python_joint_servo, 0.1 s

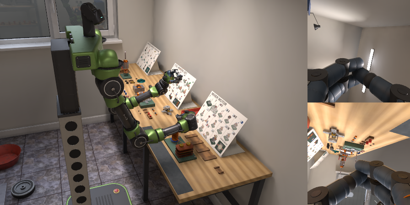R joints -3 17 83 73 -62 168, 596 23 160, -17 88 -44, -92 -30 -24, 0, tips 0 2 142, 12 4 145, -12 4 145. L joints -7 11 104 151 -53 93, 562 0 474, 19 -89 41, 10 43 90, 0, tips 0 0 143, 12 -2 145, -12 -2 145. Torso joints 610. Base. Camera -110 -1357 1074, 31 83 -47, 94 -34 3
right.servo_j([-0.053, 0.289, 1.449, 1.267, -1.081, 2.938])
right.gripper.move(0.000)
right.move_thumb(0.000, 0.002, 0.142)
right.move_index(0.012, 0.004, 0.145)
right.move_middle(-0.012, 0.004, 0.145)
left.servo_j([-0.119, 0.185, 1.823, 2.642, -0.918, 1.620])
left.gripper.move(0.000)
left.move_thumb(0.000, 0.000, 0.143)
left.move_index(0.012, -0.002, 0.145)
left.move_middle(-0.012, -0.002, 0.145)
torso.move(0.610)
base.move(0.000, 0.000, 0.000)

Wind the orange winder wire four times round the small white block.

right.servo_j([-0.070, 0.327, 1.346, 1.248, -1.048, 2.941])
right.move_thumb(0.000, 0.018, 0.132)
right.move_index(0.012, -0.011, 0.138)
right.move_middle(-0.012, -0.011, 0.138)
left.servo_j([-0.126, 0.206, 1.764, 2.607, -0.958, 1.608])
left.move_thumb(0.000, -0.017, 0.132)
left.move_index(0.012, 0.013, 0.137)
left.move_middle(-0.012, 0.013, 0.137)
